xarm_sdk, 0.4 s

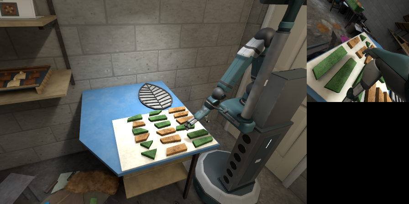R 31 424 69, 5 1 -100, -10 99 0, 96, tips 15 -36 107, 21 129 107, 4 130 108. Base. Camera -556 930 711, 79 -28 -54, -32 -95 2
arm.set_servo_cartesian([30.9, 423.5, 69.1, 179.9, 2.8, -174.0])
arm.set_gripper_position(850)
arm.move_thumb(14.9, -35.9, 106.6)
arm.move_index(21.1, 129.3, 107.0)
arm.move_middle(3.9, 130.0, 108.4)
base.move(0.0, 0.0, 0.0)

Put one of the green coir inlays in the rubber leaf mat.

arm.set_servo_cartesian([25.3, 422.0, 58.6, 179.9, 2.6, -174.0])
arm.move_thumb(14.9, -32.9, 109.6)
arm.move_index(21.1, 127.3, 109.0)
arm.move_middle(3.9, 129.0, 109.4)
